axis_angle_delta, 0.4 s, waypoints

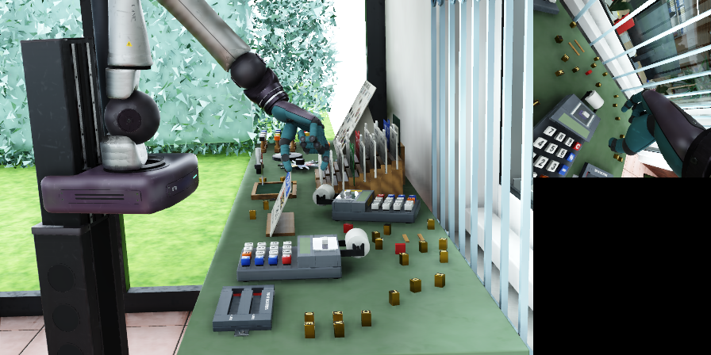R 418 47 222, 8 -40 -91, 98 21 0, 37, tips 15 11 124, 15 83 126, 7 43 74, -10 40 66, -21 39 60. Base. Camera 708 -1361 501, -25 95 -21, 97 25 -5

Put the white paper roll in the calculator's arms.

done
